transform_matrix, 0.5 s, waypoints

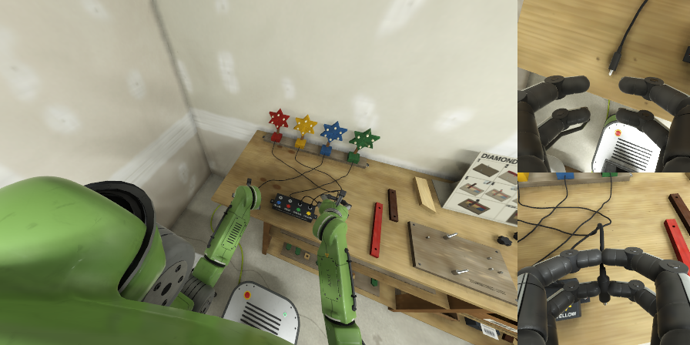R 540 -126 174, 79 -15 -59, -15 -99 6, 0, tips 18 -8 131, 18 5 131, -18 11 129, -18 -11 129. L 448 238 78, 36 25 -90, 29 -95 -14, 26, tips 18 21 131, 18 -21 131, -18 -22 131, -18 21 131. Base. Camera 101 29 804, 58 24 -78, 38 -92 0
right matrix: 0.595 -0.147 0.790 0.540 -0.041 -0.987 -0.153 -0.126 0.803 0.059 -0.593 0.174; gripper: 0.000; thumb: 0.018 -0.008 0.131; index: 0.018 0.005 0.131; middle: -0.018 0.011 0.129; ring: -0.018 -0.011 0.129
left matrix: 0.884 0.293 0.364 0.448 0.211 -0.945 0.249 0.238 0.417 -0.143 -0.898 0.078; gripper: 0.026; thumb: 0.018 0.021 0.131; index: 0.018 -0.021 0.131; middle: -0.018 -0.022 0.131; ring: -0.018 0.021 0.131
base: 0.000 0.000 0.000

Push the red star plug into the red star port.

right matrix: 0.115 -0.221 0.968 0.551 -0.012 -0.975 -0.221 0.003 0.993 0.014 -0.115 0.183; thumb: 0.018 0.010 0.117; index: 0.018 -0.022 0.108; middle: -0.018 -0.014 0.112; ring: -0.018 0.014 0.112
left matrix: 0.884 0.293 0.364 0.448 0.211 -0.945 0.248 0.238 0.417 -0.143 -0.898 0.078; thumb: 0.019 0.022 0.131
